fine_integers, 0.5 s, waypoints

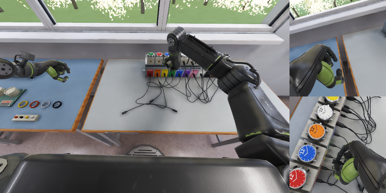R 621 -134 139, 30 45 -84, -9 -87 -49, 2, tips 18 33 107, 20 55 109, 6 45 62, -10 43 55, -22 42 51. L 468 416 192, 15 -40 -90, -98 -18 -8, 13, tips 17 -27 107, 17 -67 108, 6 -44 74, -10 -40 66, -21 -39 59. Base. Head 1 56. Camera 95 4 559, 56 1 -83, 2 -100 0
62121,-13393,13947,-26074,2253,-3749,154,1790,3329,10720,1989,5502,10911,632,4465,6250,-1009,4337,5548,-2186,4161,5097,46850,41597,19234,21904,-18548,5591,1280,1730,-2727,10650,1729,-6662,10762,620,-4352,7404,-978,-4033,6569,-2095,-3913,5939,0,0,0,213,9697

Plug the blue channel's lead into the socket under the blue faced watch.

63788,-13673,14060,-26108,2934,-3803,0,1871,4233,10219,2066,4487,10367,632,4469,6244,-1023,4368,5521,-2147,4158,5102,46841,41576,19240,21901,-18548,5592,1288,1655,-2751,10649,1693,-6669,10763,618,-4364,7426,-982,-4034,6581,-2093,-3866,5926,-18,-2,-2,213,9693
